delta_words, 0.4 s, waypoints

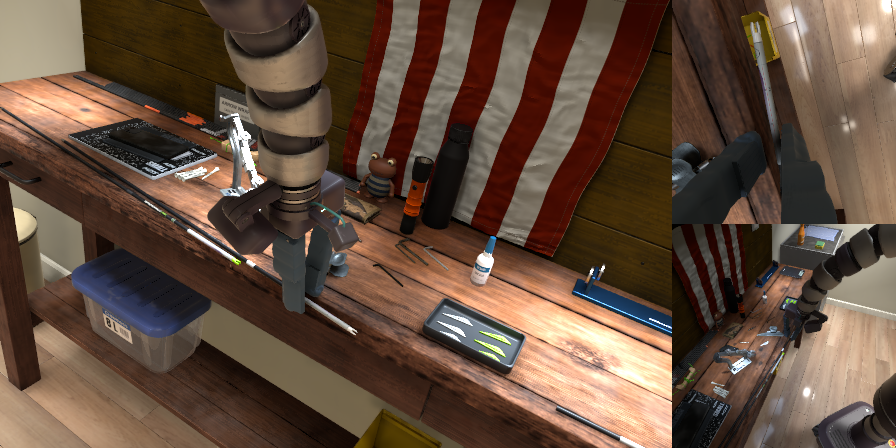R 18 478 606, 12 98 15, -62 19 -76, 18. Camera 1377, 8 50 87, 99 -16 0

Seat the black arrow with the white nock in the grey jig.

R left 57 down 3 away 47 tipaway 4 tipright 2
